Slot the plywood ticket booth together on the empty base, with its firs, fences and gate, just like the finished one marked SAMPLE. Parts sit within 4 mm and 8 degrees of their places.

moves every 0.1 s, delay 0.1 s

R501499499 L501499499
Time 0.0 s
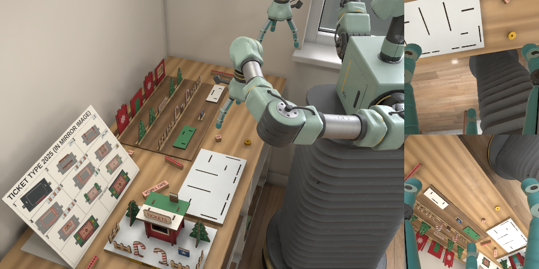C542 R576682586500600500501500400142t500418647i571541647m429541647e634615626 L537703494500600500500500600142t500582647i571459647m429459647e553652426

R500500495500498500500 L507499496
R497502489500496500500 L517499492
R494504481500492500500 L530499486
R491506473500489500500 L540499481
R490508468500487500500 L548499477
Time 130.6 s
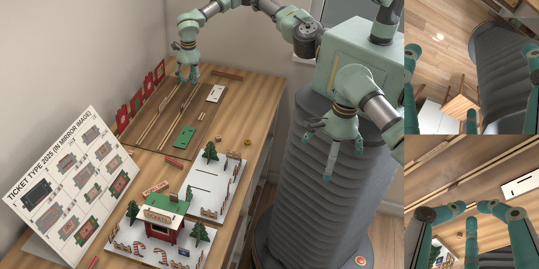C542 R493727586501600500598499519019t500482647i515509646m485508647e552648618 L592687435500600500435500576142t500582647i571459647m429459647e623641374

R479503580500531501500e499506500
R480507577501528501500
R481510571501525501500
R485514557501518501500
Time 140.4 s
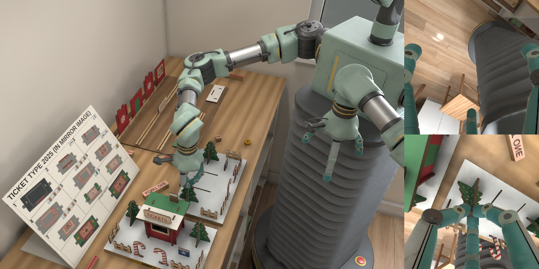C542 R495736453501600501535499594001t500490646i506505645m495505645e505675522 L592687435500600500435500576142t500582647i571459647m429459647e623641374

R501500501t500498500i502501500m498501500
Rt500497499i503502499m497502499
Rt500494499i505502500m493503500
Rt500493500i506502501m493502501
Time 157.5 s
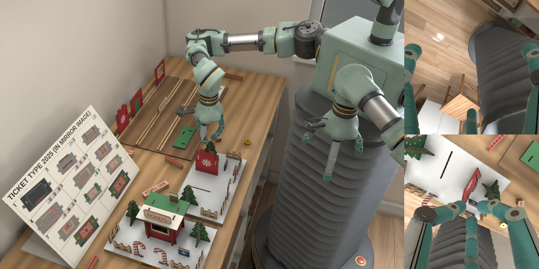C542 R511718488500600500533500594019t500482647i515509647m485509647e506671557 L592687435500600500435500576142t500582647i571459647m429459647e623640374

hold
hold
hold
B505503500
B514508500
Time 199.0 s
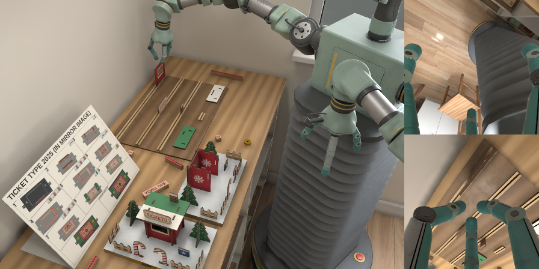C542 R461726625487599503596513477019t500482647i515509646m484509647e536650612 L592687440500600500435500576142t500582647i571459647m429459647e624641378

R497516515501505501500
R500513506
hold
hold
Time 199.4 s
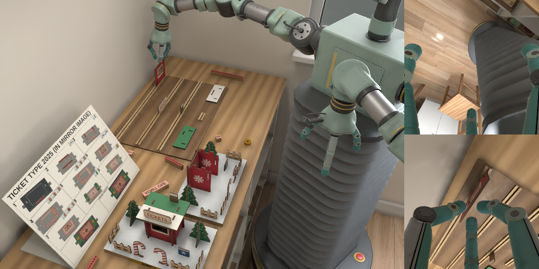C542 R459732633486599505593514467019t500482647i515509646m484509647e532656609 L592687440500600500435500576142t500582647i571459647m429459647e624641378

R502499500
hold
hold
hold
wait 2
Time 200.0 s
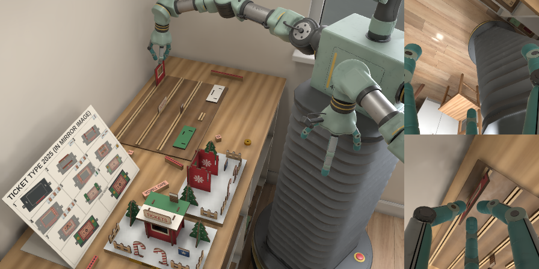C542 R459733633486599505593515467019t500482647i515509646m484509647e532656609 L592687440500600500435500576142t500582647i571459647m429459647e624641378

R503498499
hold
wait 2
R503502498
R504506498499499499500
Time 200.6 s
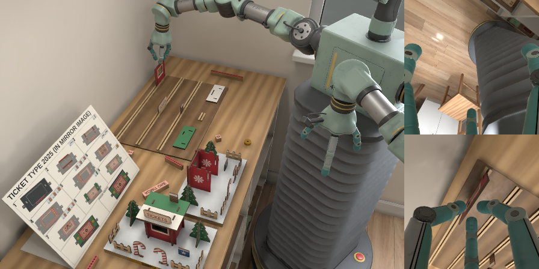C542 R459733633486599505593515467019t500482647i515509646m484509647e532656609 L592687440500600500435500576142t500582647i571459647m429459647e624641378

R504512498
R503516499t500504500i497498500m504498500
R503516499t500505500i496498500
R502513500t500505500i496498500m505497500
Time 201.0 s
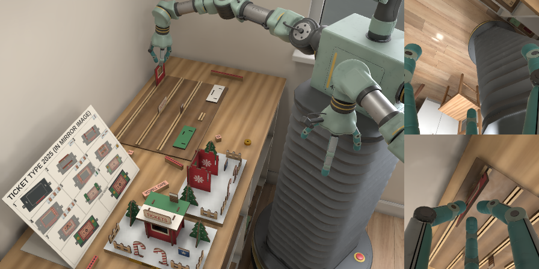C542 R459736633487599504594514468018t500483647i515508646m485509647e531658608 L592687440500600500435500576142t500582647i571459647m429459647e624641378

Rt500505500i496498500m505497500
R501502500t500505500i496498500m505497500
Rt500501500i496497500m505497500
Rt500499500i496497500
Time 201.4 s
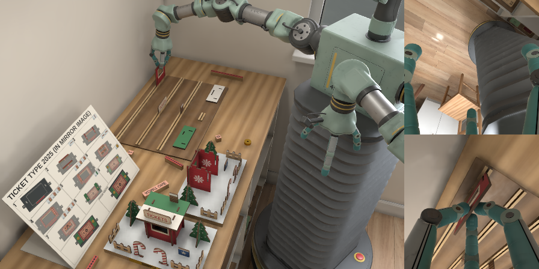C542 R459740633487599504594513468007t500489647i510506647m490506647e531660607 L592687440500600500435500576142t500582647i571459647m429459647e624641378

Ri495496500m500499499
Rt500508496i493495495m508494494
Rt500522488i478487482m524485481
Rt500532478i467480466m536479466
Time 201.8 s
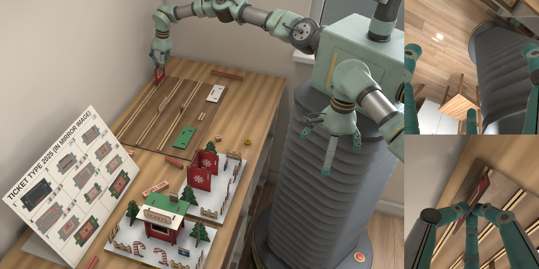C542 R459740633487599504594514468003t500487647i506504647m493504647e530660607 L592687440500600500435500576142t500582647i571459647m429459647e624641378

R502493500t500534474i464479460m538478460
R502483500
R504470494i465478461
R508460483
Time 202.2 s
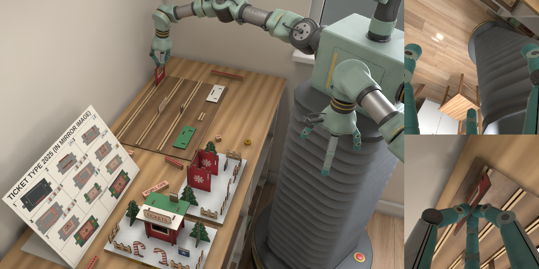C542 R459739633488599504594513468000t500490646i505504646m496504645e530660607 L592687440500600500435500576142t500582647i571459647m429459647e624641378

R515457466t500532476m536478461
R521459448500500500500e526463519
R527466434500500499500
R529473425499500498500
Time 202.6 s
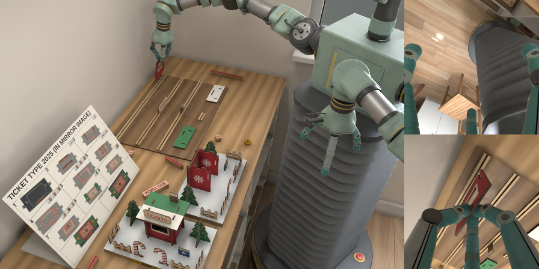C542 R462726624487599505594514468000t500491646i505504646m496504645e538648613 L592687440500600500435500576142t500582647i571459647m429459647e624641378

R530479422499500497500
R530482421
R530484421499500497500
R531485422e492504495
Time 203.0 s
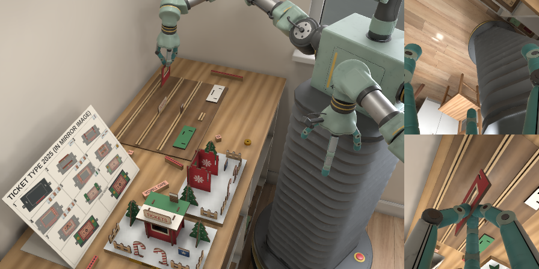C542 R471719599489599504594512468000t500491646i505504646m496504645e543640616 L592687440500600500435500576142t500582647i571459647m429459647e624640378

R531485422498500498500e487513493
R531486422498500498500
R530485421498500497500
R530485421
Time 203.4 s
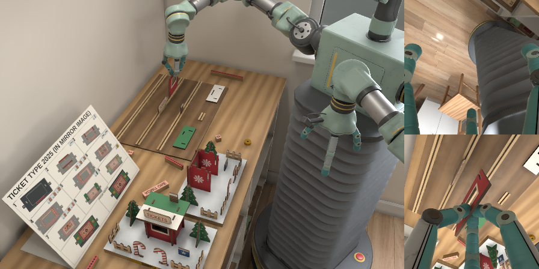C542 R480714573491600503594509467000t500491646i505504646m496504645e540642614 L592687440500600500435500576142t500582647i571459647m429459647e623640378

R531486421499500497500
R531486422
R531486422499500498500
R530485422499501498500e455548439
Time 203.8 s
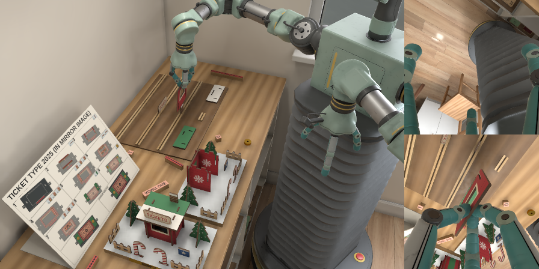C542 R489710547494600502594507467000t500491646i505504646m496504645e529655606 L592687440500600500435500576142t500582647i571459647m429459647e623640378

R531485421499501497500e456529432
R531485421e459508429
R531485421500500498500e463494429
R530485421500500498500e467485425
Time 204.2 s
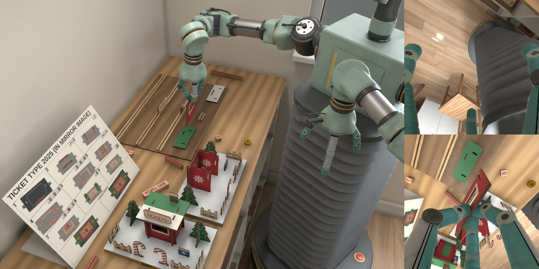C542 R499706522496600501594504466000t500491646i505504646m496504645e515668586 L592687440500600500435500576142t500582647i571459647m429459647e623640378

R530487422499500498500e473483425
R530489422499500498500e479485422
R529494425e486492423
R527500430499500499500e492500426
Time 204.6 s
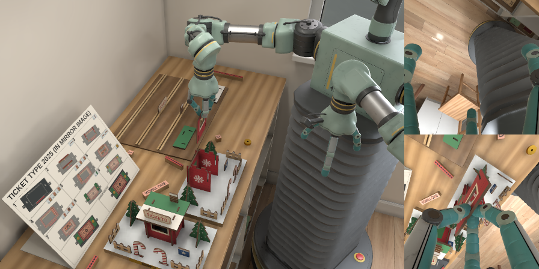C542 R508702495499600501594502466000t500491646i505504646m496504645e505663562 L592688440500600500435500576142t500582647i571459647m429459647e623641379

R523509445499500499500
R516516465
R509518483
R504516495
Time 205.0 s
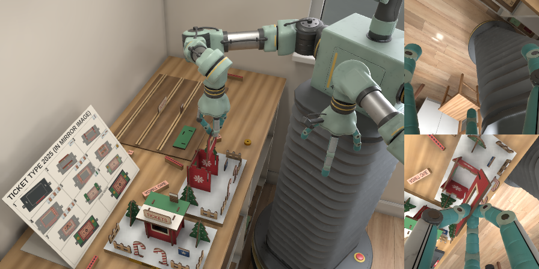C542 R515704475500600501594500466000t500491646i505504646m496504645e503664542 L592688439500600500435500576142t500582647i571459647m429459647e623640378

R501511500
hold
hold
hold
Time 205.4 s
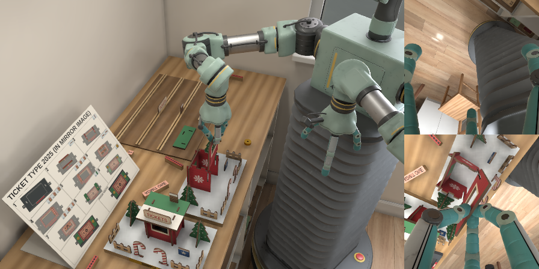C542 R516709474500600500594500466000t500491646i505504646m496504645e503667541 L592687440500600500435500576142t500582647i571459647m429459647e623640378

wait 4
R501499501
hold
hold
R501499501
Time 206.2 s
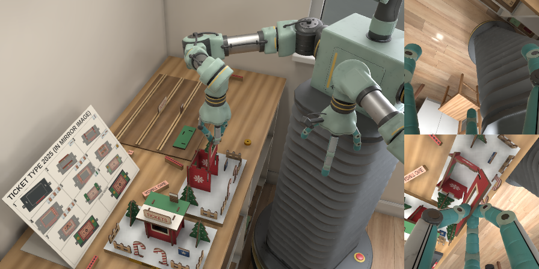C542 R515709474500600500594500466000t500491646i505504646m496504645e503667541 L592687440500600500435500576142t500582647i571459647m429459647e623640378

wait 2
R501501500499502500500
R500502500499503500500
R500504500499503500500
R501505500
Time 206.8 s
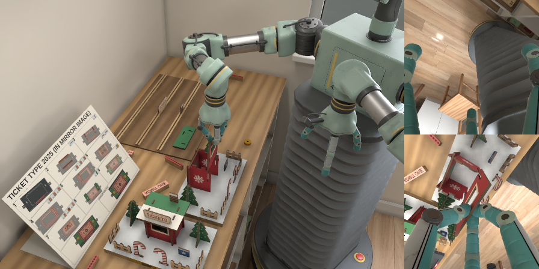C542 R515710474500600499593500465000t500491646i505504646m496504645e503668541 L592687440500600500435500576142t500582647i571459647m429459647e623640378

R501508500500501500500
R502513500
R501521500
R501529500
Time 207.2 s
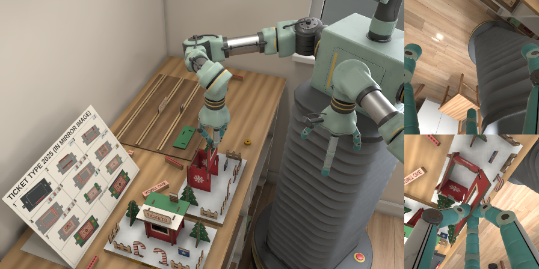C542 R515713474500600499593500463000t500491646i505504646m496504645e503670542 L592687440500600500435500576142t500582647i571459647m429459647e623640378

R501530501
R501526501
R502518501
R502513500
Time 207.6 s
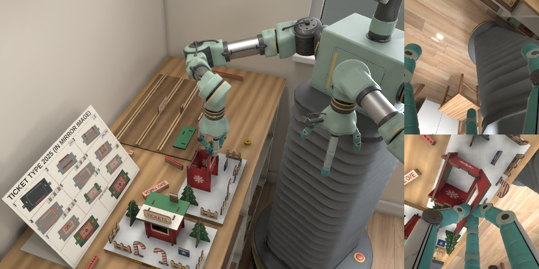C542 R515723474500600499593500463000t500491646i505504646m496504645e505676543 L592687440500600500435500576142t500582647i571459647m429459647e623640378

R502507500
hold
hold
hold
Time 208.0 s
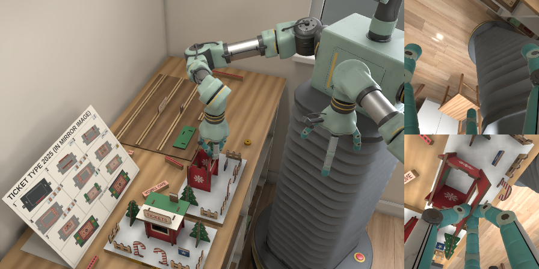C542 R515726474500600499593500463000t500491646i505504646m496504645e505678543 L592687440500600500435500576142t500582647i571459647m429459647e623640378

R501504501
R501510501
R501519500
R500523500
R501523500
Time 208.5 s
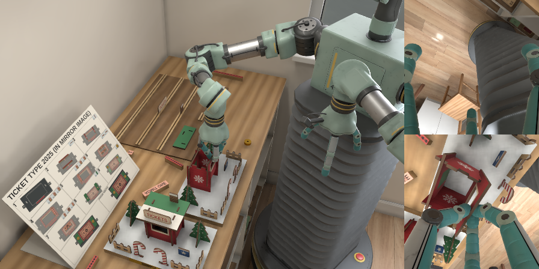C542 R515730474500600499593500463000t500491646i505504646m496504645e506680544 L592687440500600500435500576142t500582647i571459647m429459647e623640378

R501520500t500525483i471482473m529482473
R501514500t500509496i489493493m511493493
R501509500t500499500i501500500m499500500
R501504500t500498500i501501500m498501500
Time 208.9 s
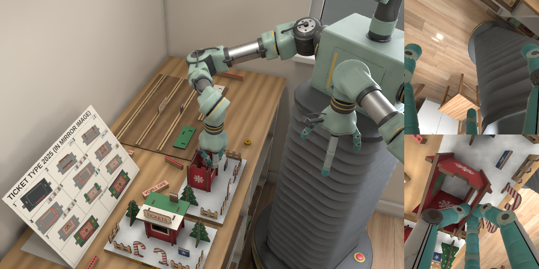C542 R515736474500600499593500463000t500490646i506504646m495505646e507684544 L592687440500600500435500576142t500582647i571459647m429459647e623640378

Rt500498499i502501499m498501499
Rt500497499i503501499m497501499
Rt500493500i507503500m493503500
Rm492503501
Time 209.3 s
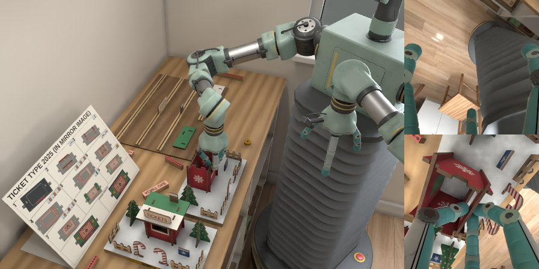C542 R515737474500600499593500463007t500486646i509506646m492506645e507685544 L592687440500600500435500576142t500582647i571459647m429459647e623640378

Rt500498501
Ri503501501
R502496500
R503492500
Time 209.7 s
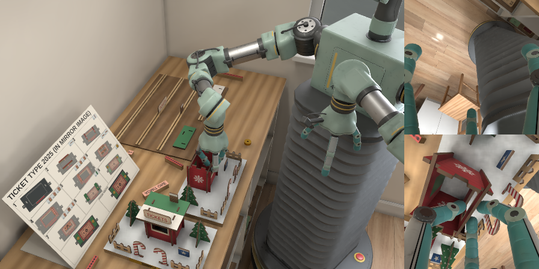C542 R515737474500600499593500463019t500482647i515509646m485509646e507685544 L592687440500600500435500576142t500582647i571459647m429459647e623640378

R503485500
R502477500
R498468505t500492500i507504500m493504500
R493461515t500483500i514508500m486508500
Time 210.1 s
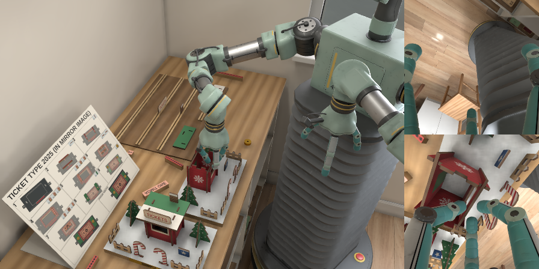C542 R515733474500600499593500463020t500482647i516509647m485509646e507683544 L592687440500600500435500576142t500582647i571459647m429459647e623640378

R483463531500500501500t500477500i520512500m479511500
R472472549501499502500t500475500i523514500m477513500
R464485563502499503500t500474500i524514500m476514500
R459496571502498503500t500474500i524514500m476514500
